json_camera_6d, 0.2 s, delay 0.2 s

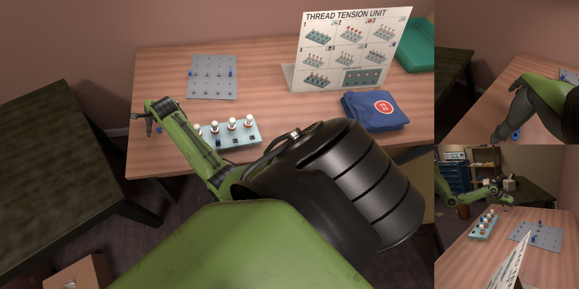R -270 -89 776, -40 51 76, -24 -86 45, 69, tips 15 -10 123, 15 103 124, 6 44 74, -10 40 66. Base. Head -40 62. Camera 680, 0 -47 -88
{"arm": {"position": [-0.270, -0.089, 0.776], "rotation": [-0.885, 0.006, -0.465, -0.244, -0.858, 0.452], "gripper": 0.069, "thumb": [0.015, -0.010, 0.123], "index": [0.015, 0.103, 0.124], "middle": [0.006, 0.044, 0.074], "ring": [-0.010, 0.040, 0.066]}, "base": [0.000, 0.000, 0.000], "head": [-0.698, 1.082]}

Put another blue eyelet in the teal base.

{"arm": {"position": [-0.273, -0.089, 0.775], "rotation": [-0.887, 0.164, -0.431, -0.364, -0.822, 0.438], "gripper": 0.038, "thumb": [0.015, 0.012, 0.125], "index": [0.015, 0.080, 0.125], "middle": [0.007, 0.043, 0.075], "ring": [-0.010, 0.040, 0.066]}, "base": [0.000, 0.000, 0.000], "head": [-0.697, 1.082]}
